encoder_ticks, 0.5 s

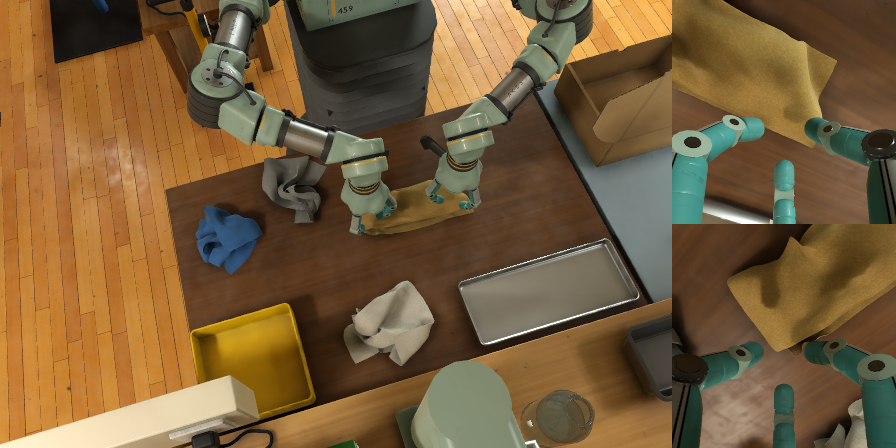R joints 105 25 -113 90 129 -87 66, 540 -130 871, 0 0 -100, 94 33 0, 39, tips 0 -28 147, 24 14 146, -24 14 147. L joints 102 16 -110 84 129 -89 58, 546 64 864, 0 0 -100, -84 54 0, 40, tips 0 28 146, 24 -14 146, -24 -14 147. Torso joints 281. Base. Camera 1037 -252 1953, -42 5 -91, 27 96 -7
3240,2335,759,3071,3519,1054,2801,39,0,-28,147,24,14,146,-24,14,147,3205,2234,796,3000,3520,1031,2703,40,0,28,146,24,-14,146,-24,-14,147,281,0,0,2048

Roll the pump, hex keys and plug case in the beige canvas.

3238,2286,731,3026,3526,1089,2935,40,0,-28,146,24,14,147,-24,14,147,3226,2226,743,2983,3539,1079,2918,40,0,28,146,24,-14,147,-25,-14,147,281,0,0,2048
